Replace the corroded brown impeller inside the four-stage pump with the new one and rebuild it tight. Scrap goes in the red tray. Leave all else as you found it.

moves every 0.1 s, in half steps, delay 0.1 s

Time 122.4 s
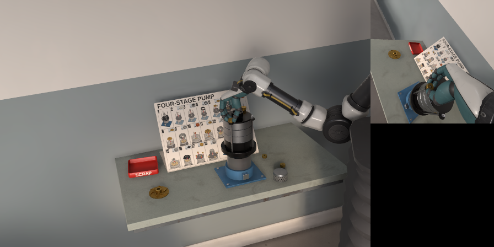C525 R535646573500600500415500553010t518535622i525561624m505561623r490541557l479540552e618636530

R496500499500384500500t503537479i496481493m501485493r500501499l500501499
R496500499500384500500
R496500497500384500500
R497502495500384500500t501535481i495482492m500486493r500502499l500501500
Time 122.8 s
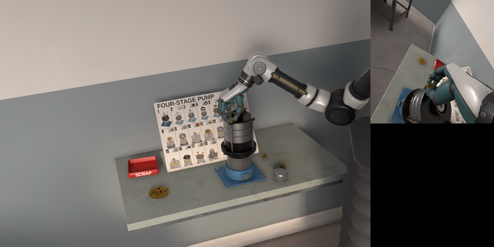C525 R535646574500600501402500479010t519535622i526561624m506561623r490542556l478541551e623628548

R497502493498386500500t500533483
R497502493498386500500t500532484i495483493m500488494
R499500494498392500500t499531484i496483493
R500500492498426500500
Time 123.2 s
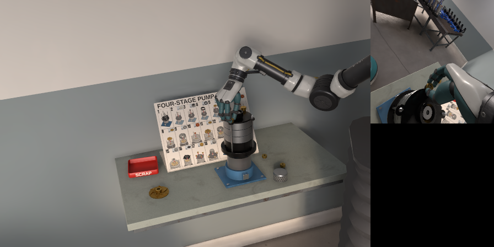C525 R535646574500600501442500418011t519535622i524562624m506560623r490543555l478542551e609617552

Rt499532484
Rt499533483i497482493
R502500492500498500500
hold
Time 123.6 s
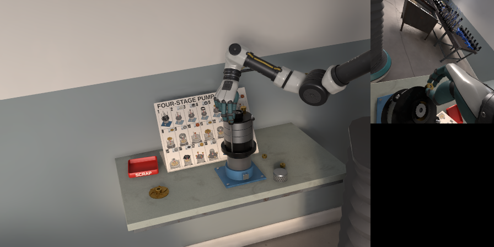C525 R535646574500600500454500411011t518535622i525561624m506561623r490543555l478542551e605614552

hold
R502500492500498500500t499518493i497491497m500493497
Rt501500500i499500500m500499500
R502500492500504500500t501498500i500502500m500502500
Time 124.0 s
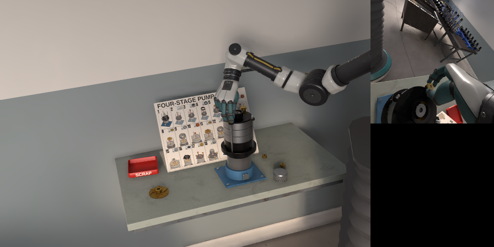C525 R535646574500600500455500411012t517534623i525561624m506561623r490543555l478542551e605614552

R502500492500516500500t501497500i501505500m500504500
R501500496500550500500t500498499m500505500
R501498496500586500500i500502500m500502500
R503496496500608500500i500499500m500499500
